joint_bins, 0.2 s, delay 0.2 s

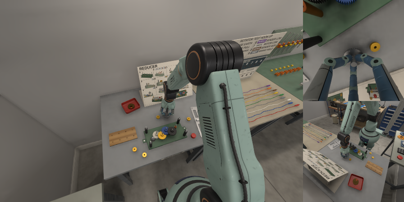R joints -1 40 103 0 33 -37, 496 11 32, -1 0 -100, 79 62 -1, 9, tips 0 -12 146, 11 6 146, -12 6 146. Torso joints 316. Base. Camera 46 197 715, 65 -11 -76, -17 -99 0

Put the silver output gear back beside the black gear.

128 128 128 128 128 128 0 128 128 128 128 128 128 128 128 128 128 128 128 128
